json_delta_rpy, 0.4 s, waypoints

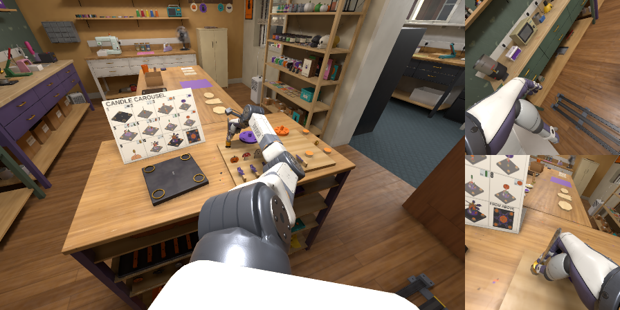R 215 -879 71, 35 13 -93, 39 -92 2, 0, tips 14 35 125, 17 51 125, 6 45 63, -10 42 57, -22 41 52. L 555 313 248, 0 0 -100, -100 0 0, 96, tips 15 12 123, 21 -106 124, 4 -106 125, -13 -107 122, -28 -104 102. Base. Head -81 37. Camera 64 -86 577, 13 -78 -61, -99 -16 0

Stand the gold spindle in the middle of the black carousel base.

{"right": {"position": {"x": 35.8, "y": 45.2, "z": 3.6}, "rotation": {"roll": 0.7, "pitch": 0.1, "yaw": 3.4}, "thumb": {"thumb_x": 2.5, "thumb_y": 12.9, "thumb_z": -4.0}, "index": {"index_x": 1.1, "index_y": -6.6, "index_z": -2.9}, "middle": {"middle_x": 0.0, "middle_y": -0.1, "middle_z": -0.9}, "ring": {"ring_x": -0.3, "ring_y": 0.3, "ring_z": -0.2}, "little": {"little_x": 0.0, "little_y": 1.0, "little_z": -1.0}}, "left": {"position": {"x": -0.1, "y": 0.3, "z": -0.1}}, "base": {"forward": -0.1, "left": 0.0, "turn_left": 0.0}, "head": {"pan": 0.1, "tilt": 0.0}}
